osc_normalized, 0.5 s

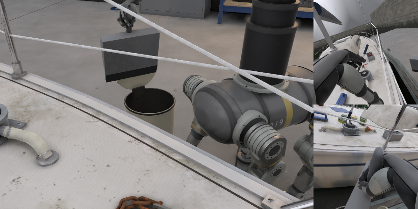R 378 -402 173, 4 43 -90, 100 -8 0, 2, tips 15 32 103, 17 42 104, 5 51 104, -10 53 100, -22 44 90. L 485 244 482, -6 -54 -84, -71 61 -35, 81, tips 13 10 103, 18 -89 104, 3 -89 105, -11 -90 102, -24 -88 86. Camera 796 717 527, -37 -77 -52, -90 43 0

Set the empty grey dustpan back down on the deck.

[-0.036, 0.339, 0.085, -0.367, -0.059, 0.440, 1.00, 0.000, 0.000, 0.000, 0.005, 0.008, 0.002, 0.000, 0.000, 0.000, 0.000, 0.000, 0.000, -0.001, 0.009, 0.003, 0.000, 0.000, 0.000, 0.000, 0.000, 0.000, -1.00, 0.000, 0.000, 0.000, 0.000, 0.000, 0.000, 0.000, 0.000, 0.000, 0.000, 0.000, 0.000, 0.000, 0.000, 0.000]
